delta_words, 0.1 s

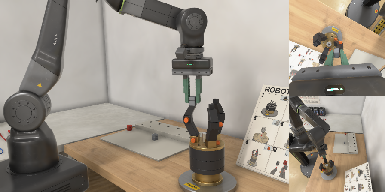R 136 199 938, 1 100 2, -93 0 38, 20. Base. Camera 466, -1 19 98, 100 4 0

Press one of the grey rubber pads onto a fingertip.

R down 1 tipaway 0 open 10 B500500500
